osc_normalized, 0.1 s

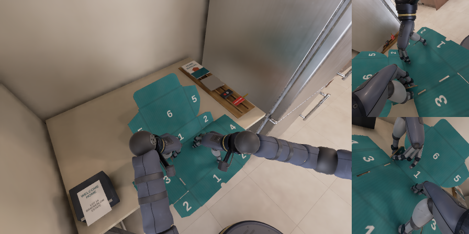R 548 -10 815, 3 0 -100, 97 25 3, 96, tips 12 -9 122, 21 106 124, 6 105 125, -13 107 122, -28 104 102. L 606 131 856, 5 10 -99, -8 99 10, 0, tips 5 -34 124, 21 -47 120, 4 -47 117, -12 -107 122, -28 -105 102. Base. Camera 361 271 1474, 50 -35 -79, -59 -81 -2

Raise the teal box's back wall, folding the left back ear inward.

[0.000, 0.000, 0.000, 0.000, 0.000, 0.000, -1.00, 0.000, 0.000, 0.000, 0.000, 0.000, 0.000, 0.000, 0.000, 0.000, 0.000, 0.000, 0.000, 0.000, 0.000, 0.000, -0.012, 0.000, -0.050, 0.023, 0.035, 0.018, 1.00, 0.000, 0.000, 0.000, 0.000, 0.013, -0.007, 0.000, 0.000, 0.000, 0.000, 0.000, 0.000, 0.000, 0.000, 0.000, 0.000, 0.000, 0.000]
